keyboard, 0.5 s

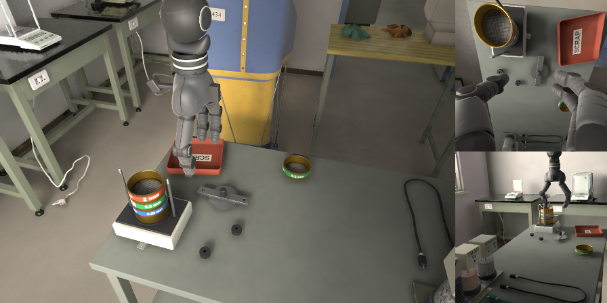R -64 401 497, 1 100 0, 29 0 96, 86, tips 0 -55 177, 15 54 178, -15 53 178. Base. Camera 580, -1 63 77, 100 1 0

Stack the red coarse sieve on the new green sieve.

> a92 r5 s41 z2
